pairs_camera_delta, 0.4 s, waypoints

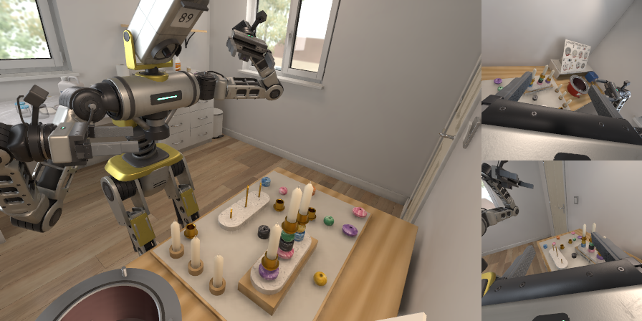R -225 -45 496, 89 -8 45, 45 33 -83, 110. L 36 -295 706, 14 71 -69, -92 -16 -36, 110. Base. Camera 1372, 7 -88 -47

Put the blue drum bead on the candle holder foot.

L: position x=+41 y=+105 z=+64 rotation rx=+10.6 ry=+2.3 rz=-0.2
